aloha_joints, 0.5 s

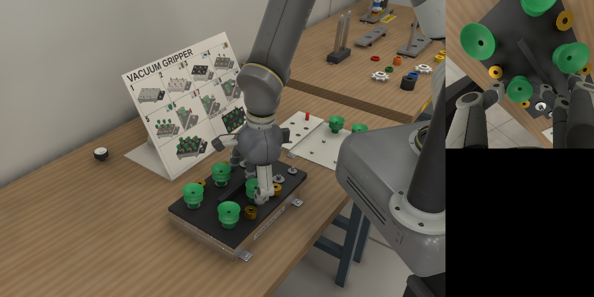R joints -55 26 -5 138 2 18 43, 287 269 892, 1 0 -100, 100 -6 1, 35, tips 0 -30 175, 30 95 176, 0 28 177, -30 95 176. Torso joints 819. Base. Camera -410 556 1510, 79 -24 -56, -28 -96 0
[-0.957, 0.453, -0.086, 2.413, 0.032, 0.314, 0.755, 0.23, 0.000, -0.030, 0.175, 0.030, 0.095, 0.176, 0.000, 0.028, 0.177, -0.030, 0.095, 0.176, 0.819, 0.000, 0.000, 0.000]

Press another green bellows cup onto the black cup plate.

[-0.947, 0.495, -0.075, 2.404, 0.048, 0.277, 0.758, 0.14, 0.000, 0.007, 0.157, 0.030, 0.095, 0.176, 0.000, -0.028, 0.144, -0.030, 0.095, 0.176, 0.818, 0.000, 0.000, 0.000]
